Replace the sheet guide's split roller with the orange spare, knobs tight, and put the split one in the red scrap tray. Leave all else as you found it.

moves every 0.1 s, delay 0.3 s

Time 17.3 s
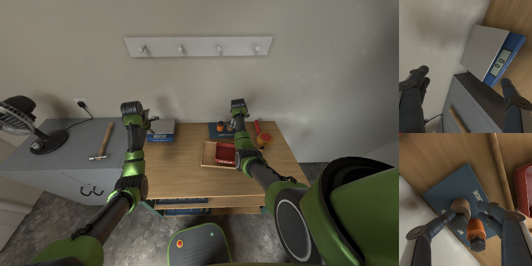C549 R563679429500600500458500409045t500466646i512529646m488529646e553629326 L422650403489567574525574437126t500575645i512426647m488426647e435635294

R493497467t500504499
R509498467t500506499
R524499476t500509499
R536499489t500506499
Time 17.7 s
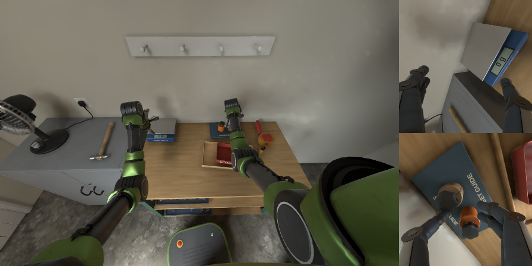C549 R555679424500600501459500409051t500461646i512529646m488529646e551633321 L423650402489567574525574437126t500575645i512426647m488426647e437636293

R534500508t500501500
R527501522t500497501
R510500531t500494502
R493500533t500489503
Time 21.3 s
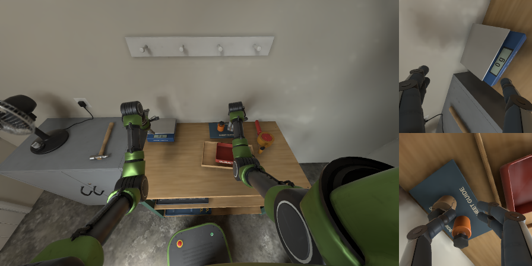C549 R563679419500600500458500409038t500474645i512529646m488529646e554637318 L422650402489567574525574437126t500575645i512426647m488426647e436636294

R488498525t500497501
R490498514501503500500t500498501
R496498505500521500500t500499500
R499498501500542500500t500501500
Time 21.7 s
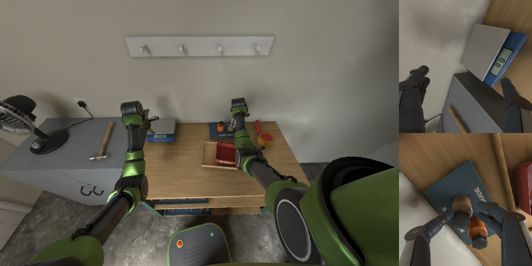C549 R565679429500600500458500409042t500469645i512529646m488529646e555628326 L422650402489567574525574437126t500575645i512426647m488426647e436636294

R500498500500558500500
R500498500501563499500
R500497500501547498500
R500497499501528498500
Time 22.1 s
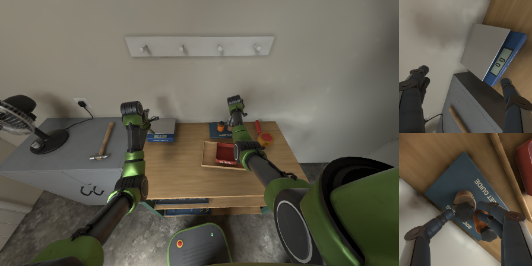C549 R564679431499600499430498429042t500469646i512529646m488529646e552622332 L422650402489567574525574437126t500575645i512426647m488426647e436636294

hold
R500498497
hold
hold
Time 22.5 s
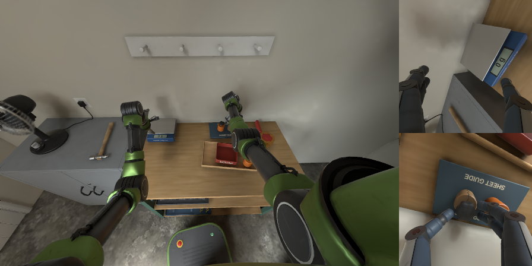C549 R564679431500600500407500463042t500470646i512529646m488529646e550612338 L423650402489567574525574437126t500575645i512426647m488426647e436636293

Rt500505500i500496500m500495500
hold
Rt500505500
Rt500505500i500496501m500495500
Rt500505500i500496501m500495500
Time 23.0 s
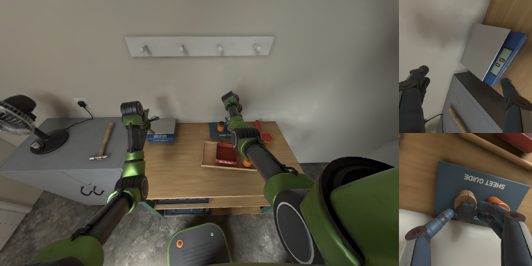C549 R564679431500600500407500464038t500472646i512527646m488527646e550612338 L423650402489567574525574437126t500575645i512426647m488426647e436636294

Rt500501500i500496500
Rt500501500i500499500m500499500
Rt500514495i500490497m500491497
Rt500527488i500481493m500481493
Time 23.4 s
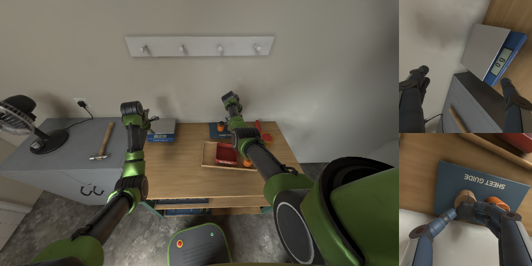C549 R564679431500600500407500464030t500476646i512524647m488523647e550612338 L423650402489567574525574437126t500575645i512426647m488426647e436636294

Rt500535481i500473489m500474489
R499498498500493500500t500533483m500474489
R499498498500481500500i500473489m500473489
R498498498500470500500
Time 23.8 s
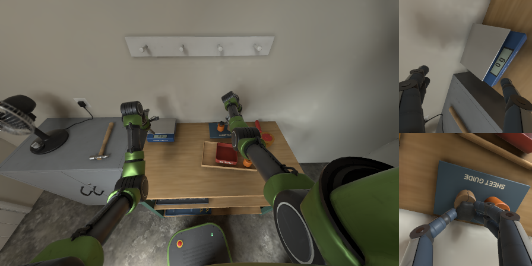C549 R564679431500600500407500464027t500478645i512522647m488522646e550612338 L423650402489567574525574437126t500575645i512426647m488426647e436636294

R498498498500462500500
R499498498500460500500
R499499498500459501500
R499499498500459501500
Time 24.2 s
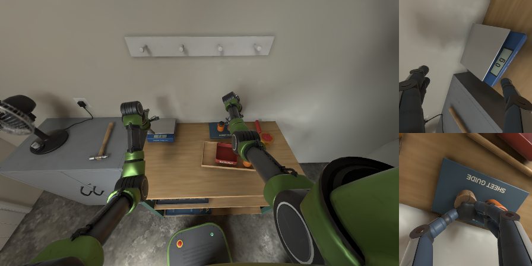C549 R564679431500600500416500446026t500479644i512523647m488521646e551619334 L422650402489567574525574437126t500575645i512426647m488426647e436636294

R499499498501458500500
R498497498501465500500
R499494498501477500500
R499493498
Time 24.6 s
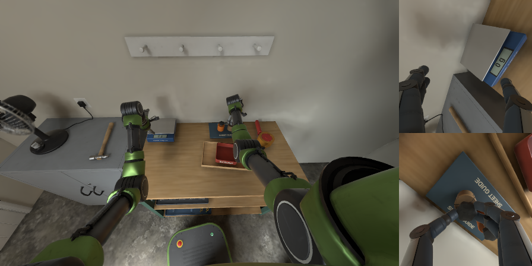C549 R564679431500600499448499415026t500479644i512523647m488521646e554625329 L422650402489567574525574437126t500575645i512426647m488426647e436636294

Rt500530485i500472488m500473488
hold
hold
hold
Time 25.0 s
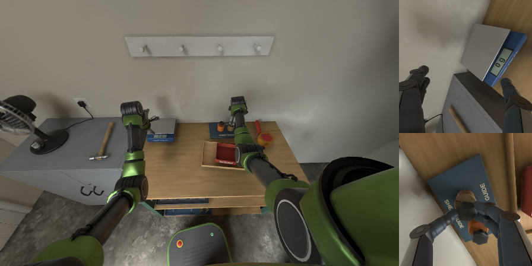C549 R564678431500600500471500404026t500479644i512523647m488522646e555627327 L422650402489567574525574437126t500575645i512426647m488426647e436636294

hold
R500494499
R501489497
R507485492500503500500
R516485484500506500500
R529491473500511500500
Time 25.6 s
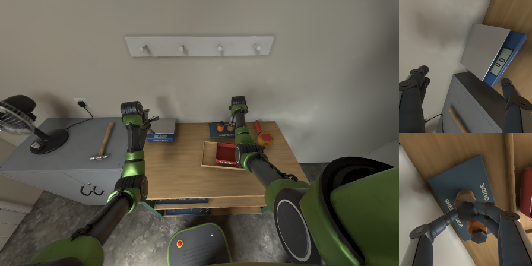C549 R564677431500600500472500404026t500479644i512523647m488522646e555627327 L422650402489567574525574437126t500575645i512426647m488426647e436636294

R538500466500513500500
R536519468500512500500
R527535476500509500500
R515547486
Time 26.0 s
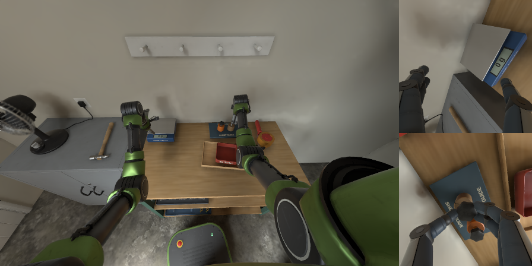C549 R569673426500600500465500406026t500479644i512523647m488522646e558632323 L423650402489567574525574437126t500575645i512426647m488426647e436636294

R506550493499503500500
R502540496
R500527498
R500514498
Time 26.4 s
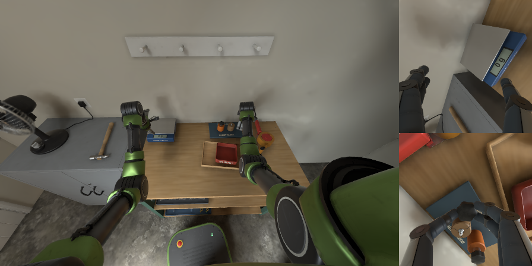C549 R578684420500600500456500410026t500479644i512523647m488522646e560637317 L422650402489567574525574437126t500575645i512426647m488426647e436636294

R499507498
hold
hold
hold
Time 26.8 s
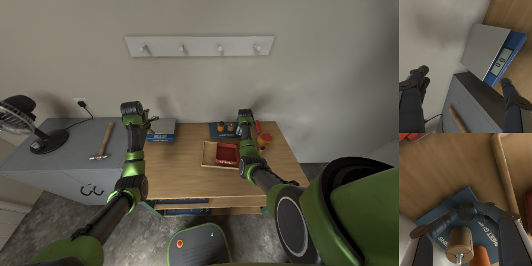C549 R578693419500600499455499411026t500479644i512523647m488522646e560637317 L422650402489567574525574437126t500575645i512426647m488426647e436636294

hold
R500499499t500516494i500485495m500485495
R500500499t500501500i500499500m500499500
Rt500499500i500501500m500501500
R500499499t500498500i500503500m500503500
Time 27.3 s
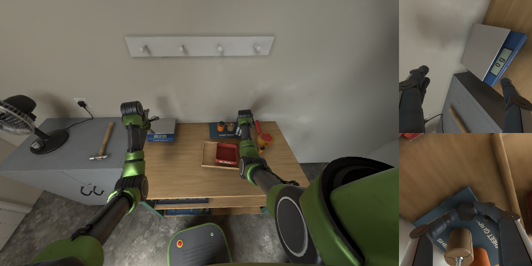C549 R578694419500600500455500411026t500479644i512523647m488522646e560637317 L422650402489567574525574437126t500575645i512426647m488426647e436636294

R500497499t500497500i500504500m500504500
R500493499t500492500i500508500m500509500
R500486499t500481501i500515500m500517500
R499478498t500476501i500522500m500522500
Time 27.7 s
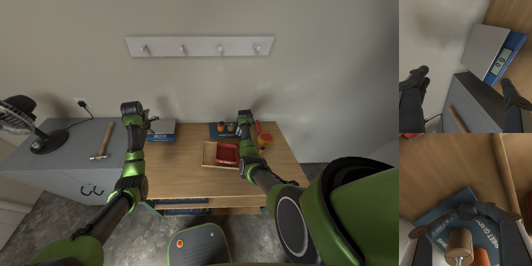C549 R578694419500600500455499411031t500476645i512525647m488524646e560637317 L422650402489567574525574437126t500575645i512426647m488426647e436636294

R499467499t500480501i500519500m500519500
R497459501
R490459507501499500500
R482465514500498500500
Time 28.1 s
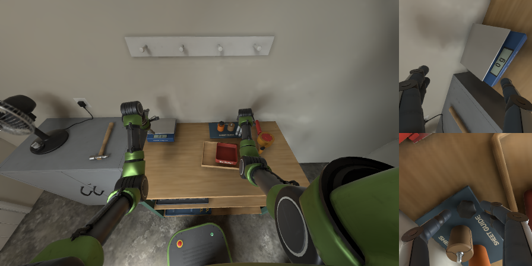C549 R578690419500600500455500411068t500457646i512542647m488542647e560637317 L422650402489567574525574437126t500575645i512426647m488426647e436636294

R472476522500497500500
R466486528500496500500
R466493526500496500500
R473496521
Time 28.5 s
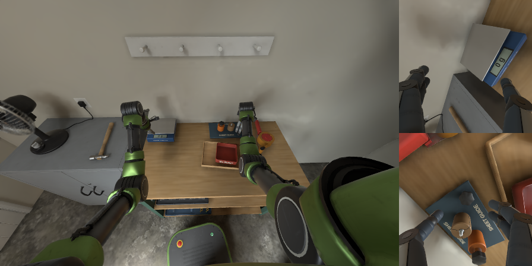C549 R575678422500600500456500410083t500449646i512550647m488550647e558633321 L422650402489567574525574437126t500575645i512426647m488426647e436636294

R483497512500498500500
hold
hold
hold
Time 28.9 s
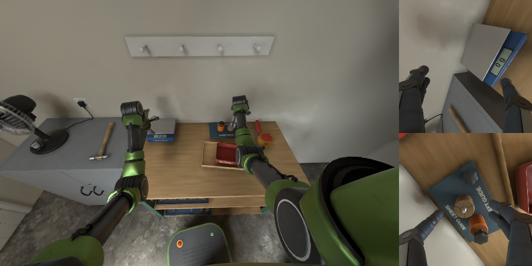C549 R565676430500600500459499409083t500449646i512550647m488550647e555627328 L423650402489567574525574437126t500575645i512426647m488426647e436636294

hold
R500507499t500504500i500496500m500495500
R500516499
R500526499m500495500
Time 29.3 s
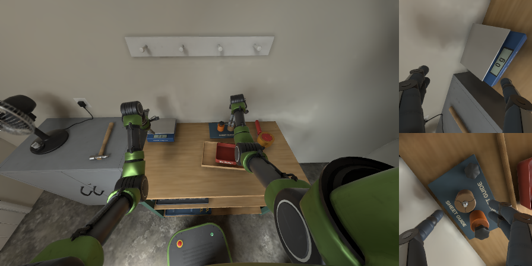C549 R564675431500600500460500408083t500449646i512550647m488550647e555626328 L422650402489567574525574437126t500575645i512426647m488426647e436636294

R500530499t500504500i500496500m500495500
R500528498t500504500i500496500m500495500
R500523498t500504500i500496500m500495500
R500515498t500504500i500495500m500495500
